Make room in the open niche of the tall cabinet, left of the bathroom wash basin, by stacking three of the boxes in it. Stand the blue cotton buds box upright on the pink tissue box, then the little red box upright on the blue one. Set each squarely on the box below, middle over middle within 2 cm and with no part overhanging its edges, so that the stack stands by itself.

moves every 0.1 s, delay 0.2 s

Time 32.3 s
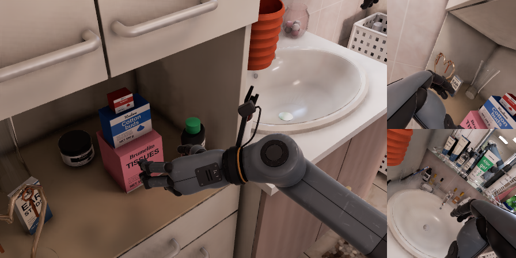C540 R611586456500600500439500579096t517487622i529606624m506607625r482607621e697558486 L483625377447546571580500560066t517495623i527412625m506412624r487460567e597618301

hold
hold
hold
hold
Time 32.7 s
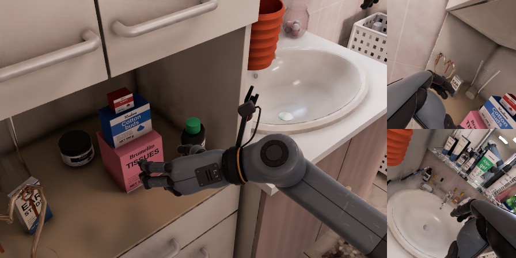C540 R611586456500600500439500579096t517487622i529606624m506607625r482607621e697558486 L483625376447546571580500560066t517495623i527412625m506412624r487460567e597618301

hold
hold
hold
hold
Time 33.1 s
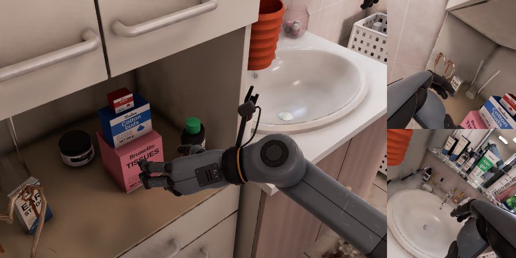C540 R611586456500600500439500579096t517487622i529606624m506607625r482607621e697558486 L483625376447546571580500560066t517495623i527412625m506412624r487460567e597618301

done
